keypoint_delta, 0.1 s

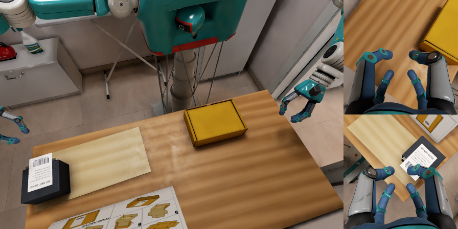R -481 516 218, 52 80 -29, -83 40 -39, 36, tips 0 -24 123, 24 0 123, 0 25 123, -25 0 123. L 402 548 305, -42 79 -45, -90 -43 8, 44, tips 0 29 123, 28 0 123, 0 -29 123, -28 0 123. Base. Camera 708, -1 87 49, 100 1 0

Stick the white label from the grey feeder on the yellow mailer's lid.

R462515494502495487501497494t500499500i500500500m500500500r500500500 L500500500496498500504502499t500500500i500500500m500500500r500500500 B500500500
